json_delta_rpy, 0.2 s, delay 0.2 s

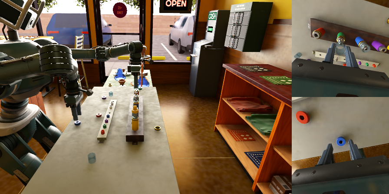R 272 -44 54, 1 0 -100, 0 -100 0, 44. L 565 119 162, 1 1 -100, 0 -100 -1, 27. Base. Camera 591 -853 506, 3 92 -40, 100 -3 2

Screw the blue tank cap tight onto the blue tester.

{"right": {"position": {"x": -0.3, "y": 0.1, "z": -0.8}}, "left": {"position": {"x": -0.1, "y": -0.5, "z": -1.0}, "grip": 0.19}}
